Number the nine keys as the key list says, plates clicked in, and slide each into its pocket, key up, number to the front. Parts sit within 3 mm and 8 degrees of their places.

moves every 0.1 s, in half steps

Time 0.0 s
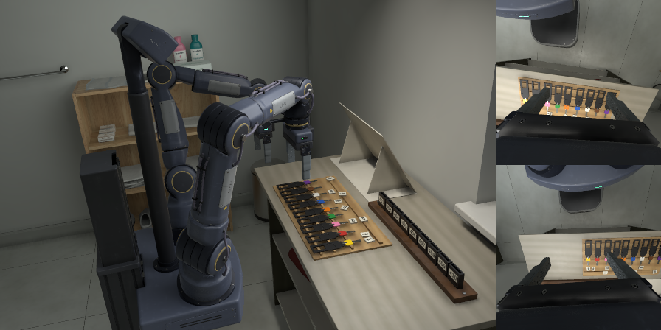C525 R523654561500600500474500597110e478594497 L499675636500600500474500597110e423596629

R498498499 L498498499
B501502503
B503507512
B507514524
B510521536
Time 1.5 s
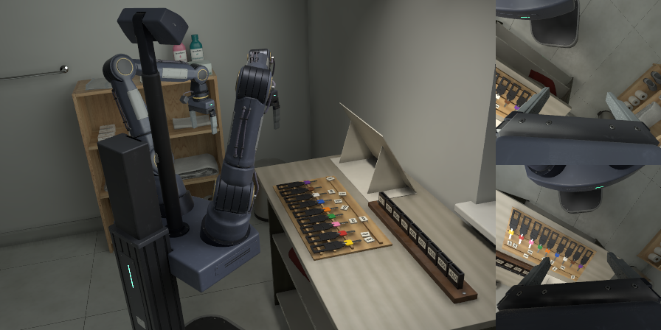C525 R499654660500600500427500568110e495594577 L438675711500600500427500568110e380596663

B516537563
B514530552
B512525543
L502498495 B509518532
B505511520
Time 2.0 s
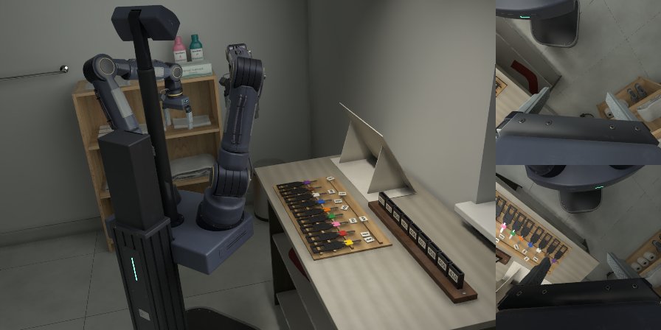C525 R482654685500600500417500555110e491594606 L413675725500600500417500555110e363596669

hold
hold
hold
hold
hold
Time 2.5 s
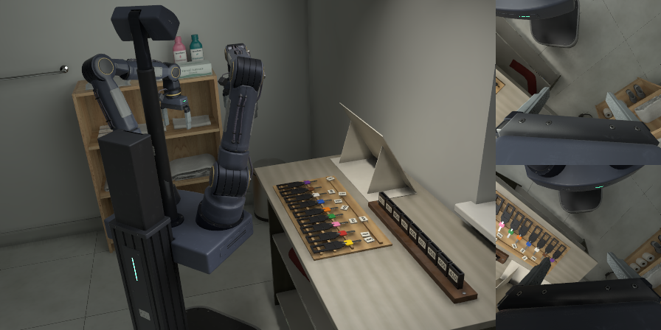C525 R481654685500600500416500555110e491594608 L413675725500600500416500555110e361596669

hold
hold
R515498500499492498500
R534498502500482494500
R565496507498468488500
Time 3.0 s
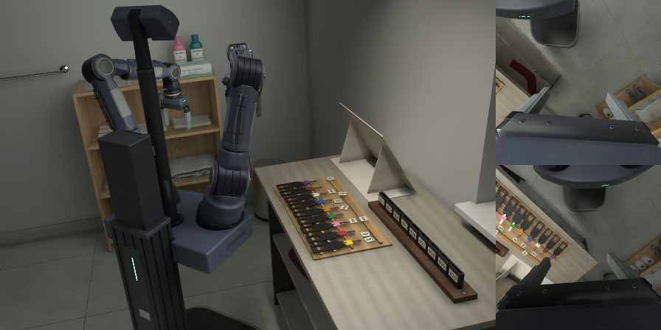C525 R486654686503600500412503547110e491594608 L413675725500600500416500555110e361596670

R592494511498452482500
R613494512498440480500
R626492514499434477500
R629492516498432475500
R629490518498432473500
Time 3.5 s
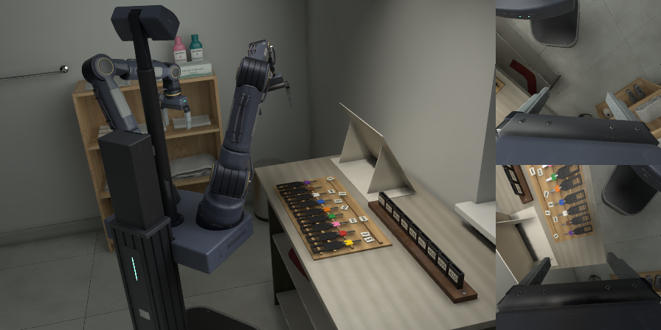C525 R517653690521598504403522492110e495596610 L413675725500600500416500555110e361596669

R628490518498432475500
R630490519498430475500
R626490519498432475500
R624490519498432473500
R629490522498430473500
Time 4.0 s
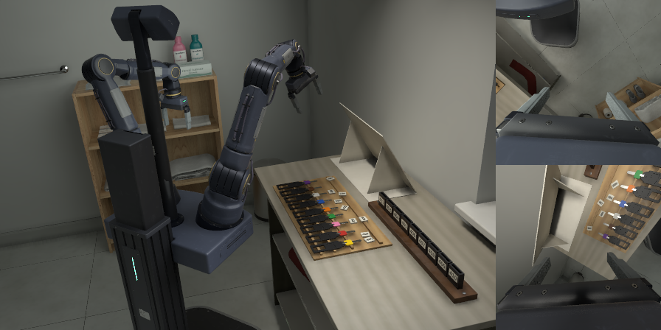C525 R551650696535591520433540437110e501598611 L413675725500600500416500555110e361596669

R627490523498430475500
R622490522500432475500
R621490522500432475500
R612490521499436477500
R598492517500444479500
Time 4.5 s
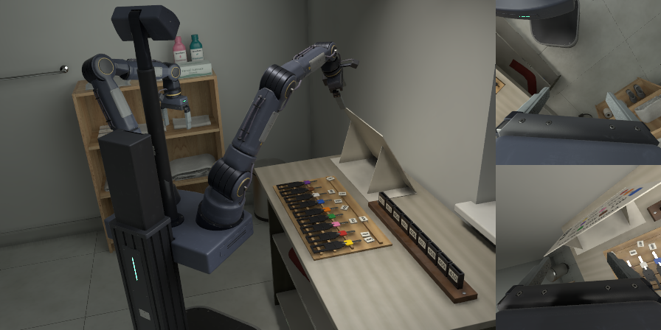C525 R583648702535585540489546412110e514605615 L413675725500600500416500555110e361596669

R571494513501458485500
R540494508501476491500
R518494503500488494500
hold
hold
hold
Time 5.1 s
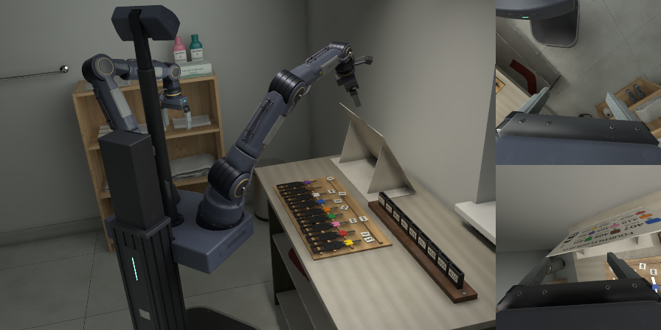C525 R591648703533582546506546412110e521611618 L413675725500600500416500555110e361596669

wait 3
R497498499
R497496499
hold
R497498499
hold
R497502497501500502460
R492512496499506504460
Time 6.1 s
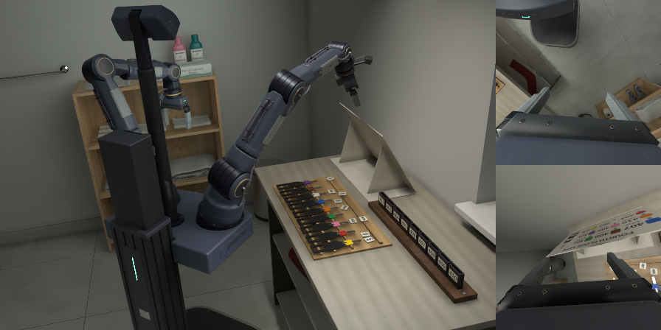C525 R591648703533583546506547412110e521610618 L413675725500600500416500555110e361596669

R488532495496514508460
R477564495492526515500
R468592493490538522460
R462614491488546527460
R458622488486550528460
